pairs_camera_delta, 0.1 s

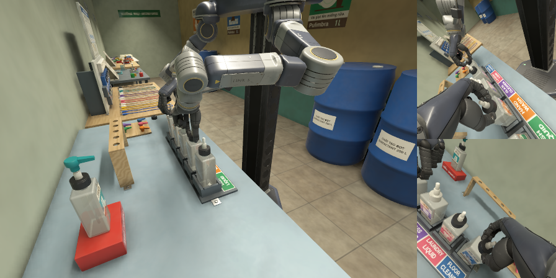R -157 -120 838, 5 89 46, -80 31 -52, 24, tips 7 27 123, 24 63 124, 7 69 125, -10 43 56, -22 42 51. L -49 -11 620, 5 89 46, 31 43 -85, 26, tips 17 -26 124, 24 -68 125, 6 -66 125, -10 -40 65, -22 -40 59. Base. Camera 1222, -5 -88 -46

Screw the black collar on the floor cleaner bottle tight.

R: position x=-1 y=+0 z=+1 rotation rx=+0.2 ry=+0.6 rz=+0.3 grip=-15 thumb thumb_x=+21 thumb_y=+32 thumb_z=-13 index index_x=-2 index_y=-11 index_z=-4 middle middle_x=-2 middle_y=-18 middle_z=-8 ring ring_x=+0 ring_y=+0 ring_z=+0 little little_x=+1 little_y=-1 little_z=+1 | L: position x=-1 y=+0 z=+1 rotation rx=+0.9 ry=+14.3 rz=+7.3 grip=-16 thumb thumb_x=+0 thumb_y=-31 thumb_z=-12 index index_x=-2 index_y=+17 index_z=-5 middle middle_x=+0 middle_y=+13 middle_z=-5 ring ring_x=+0 ring_y=+0 ring_z=-3 little little_x=+1 little_y=+0 little_z=-2 | base forward=+0 left=+0 turn_left=+0.0
